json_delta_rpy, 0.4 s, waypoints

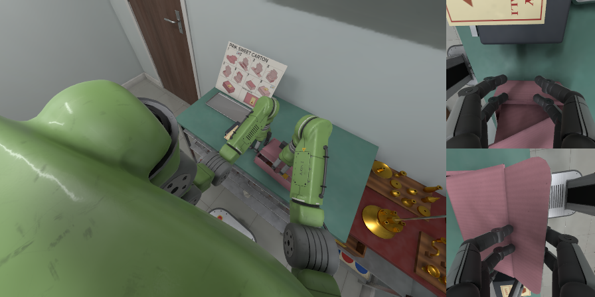R 442 9 954, -3 1 -100, -99 11 3, 20, tips 19 -19 142, 18 17 141, -18 17 142, -18 -18 142. L 513 154 880, -2 -11 -99, 99 -11 -1, 45, tips 18 31 146, 18 -30 146, -18 -30 148, -18 31 146. Base. Camera 83 43 1556, 38 31 -87, 64 -77 0

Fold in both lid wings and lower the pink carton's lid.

{"right": {"position": {"x": -0.2, "y": 0.6, "z": -6.1}, "rotation": {"roll": -1.2, "pitch": -9.8, "yaw": 0.1}, "grip": 0.50, "thumb": {"thumb_x": 0.0, "thumb_y": -18.9, "thumb_z": 5.1}, "index": {"index_x": 0.0, "index_y": 29.3, "index_z": 6.3}, "middle": {"middle_x": 0.0, "middle_y": 29.1, "middle_z": 6.5}, "ring": {"ring_x": 0.0, "ring_y": -27.0, "ring_z": 6.5}}, "left": {"position": {"x": -0.5, "y": -0.4, "z": 0.3}, "rotation": {"roll": 0.2, "pitch": -0.3, "yaw": 0.0}, "thumb": {"thumb_x": 0.0, "thumb_y": 0.1, "thumb_z": 0.0}, "index": {"index_x": 0.0, "index_y": -0.1, "index_z": -0.1}, "middle": {"middle_x": 0.0, "middle_y": -3.0, "middle_z": -0.8}, "ring": {"ring_x": 0.0, "ring_y": 0.0, "ring_z": -0.1}}, "base": {"forward": 0.0, "left": -0.1, "turn_left": 0.0}}
